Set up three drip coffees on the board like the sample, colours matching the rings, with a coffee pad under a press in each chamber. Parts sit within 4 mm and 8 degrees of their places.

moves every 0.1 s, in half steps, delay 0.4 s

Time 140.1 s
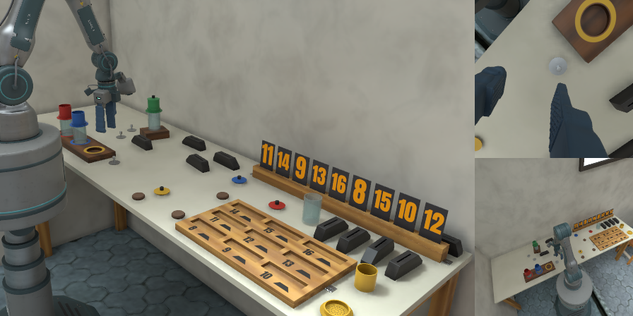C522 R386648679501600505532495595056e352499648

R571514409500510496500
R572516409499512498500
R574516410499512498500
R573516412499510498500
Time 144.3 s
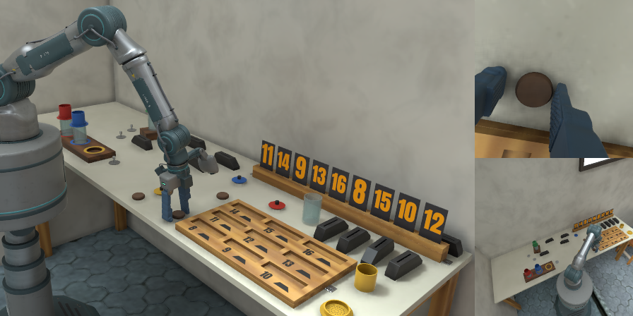C522 R462685586509599510569487571055e405542596

hold
hold
R497500503501500499497
hold
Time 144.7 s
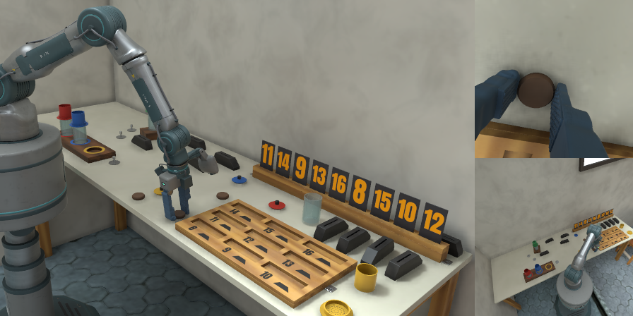C522 R462685585509599510570486570041e405542596

hold
R499488501
R497474503
R495454506
R486436512500498500500
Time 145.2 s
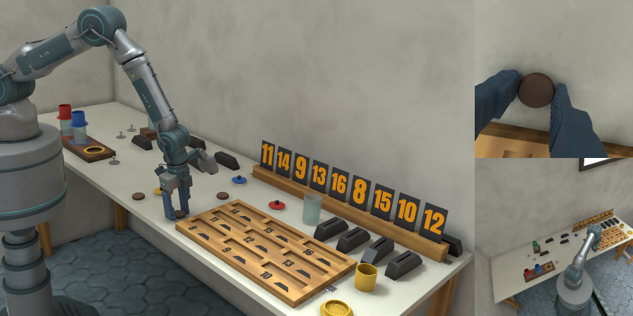C522 R462685585509599510570486570041e405542596

R471424531500496500500
R457422551
R443434568500498500500
R433450577
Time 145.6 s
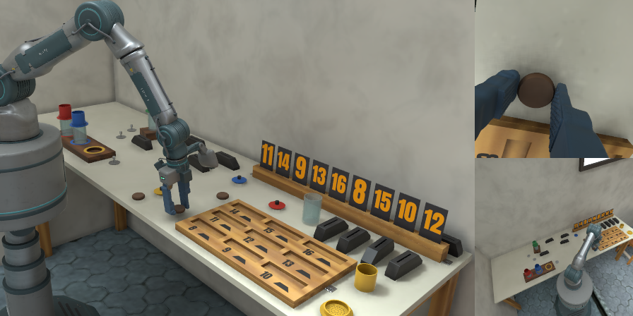C522 R462678586510599510570486570041e403538596

R429466584501496501500
R426476587
R425482586500496500500
R423482587
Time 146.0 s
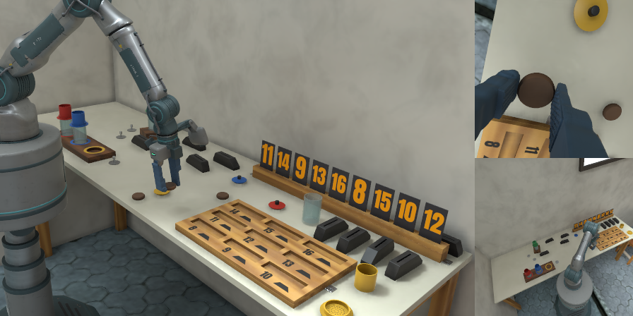C522 R452664598510599510568486572041e393524603

R424482588501498501500
R425482587501496501500
R426484588
R426484587501498501500
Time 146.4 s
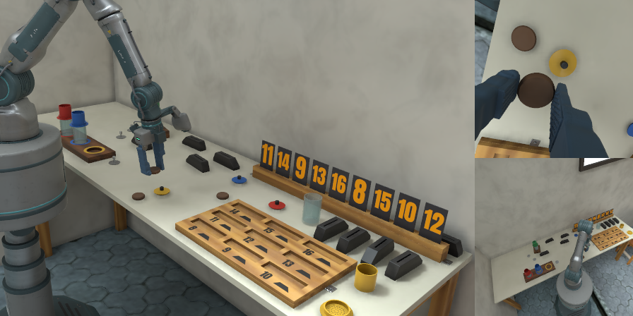C522 R437659616510599510567486573041e384514614

R427482588501498501500
R426482588501496501500
R426482588
R427482589503496500500
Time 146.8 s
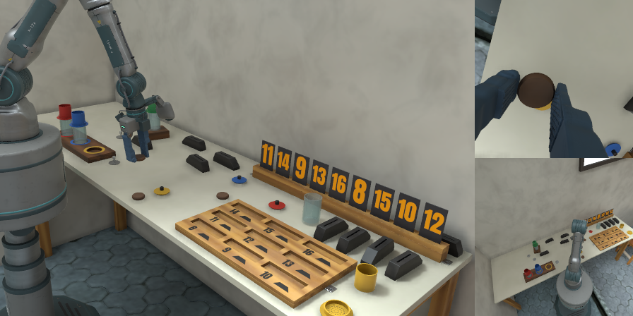C522 R422656635510599510565486574041e376507624

R426482588
R426482588
R427480589501498501500
R425480590501496501500
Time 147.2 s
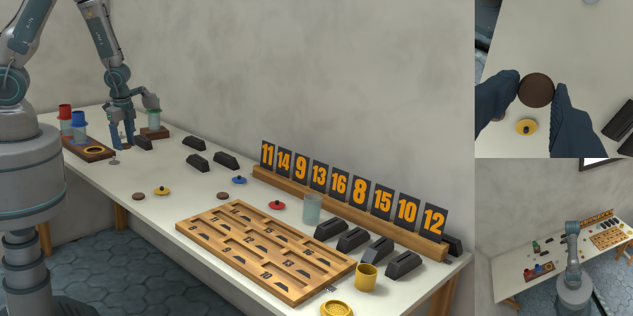C522 R406653653509599510564486576041e366502635

R426480592501496502500
R425482591501496502500
R428482591
R427482590503498503500
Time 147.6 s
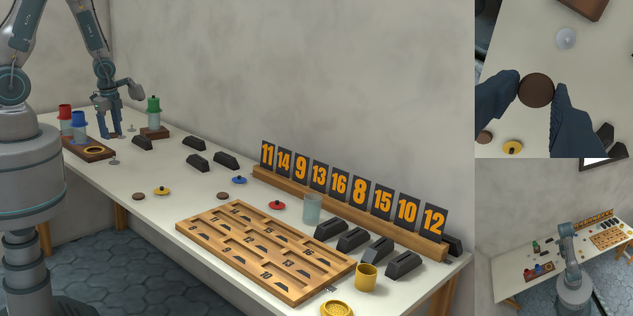C522 R391650672510599510562486577041e355499643

R427482590504496502500
R425482588
R424482588501496502500
R425482589
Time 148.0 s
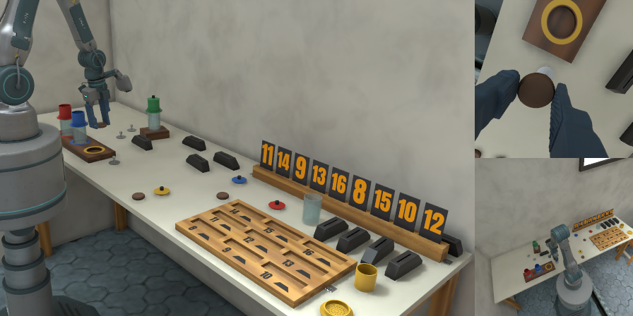C522 R375646691509599510561486578041e344497650

R426482590
R429484587501498502500
R436486576501496502500
R447490562
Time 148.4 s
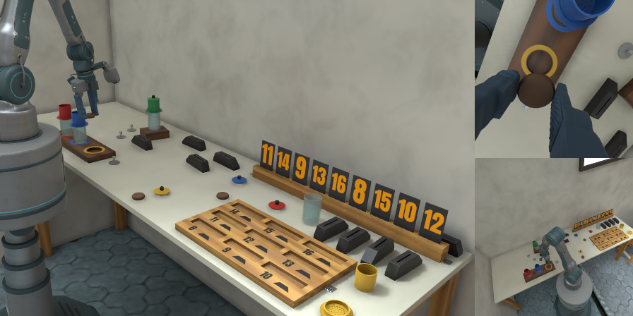C522 R360643709509599511559486580041e335498656

R466502541502498503500
R484512522
R495510506501498502500
hold
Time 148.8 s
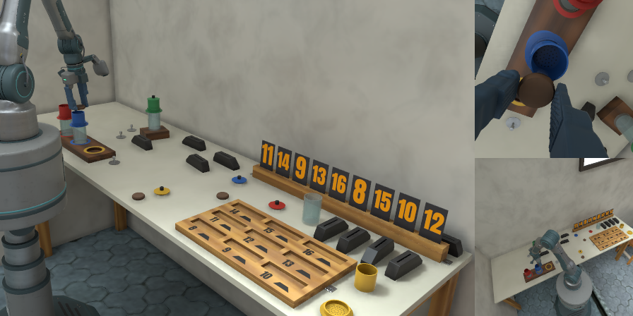C522 R345640727509599511557486581041e329500663

R499496498
hold
hold
hold
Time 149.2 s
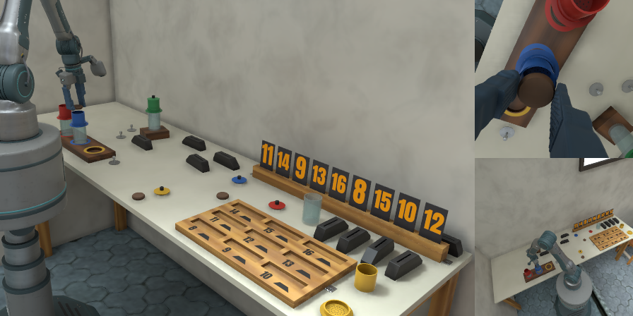C522 R342642731508599511557486581041e327502668

R502498496
hold
hold
R499496496
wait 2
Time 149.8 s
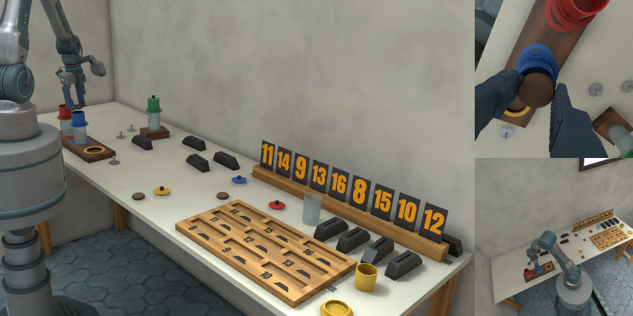C522 R342642731508599511556486581041e328502668

R500508500
R501516502
R501516502
R499508498
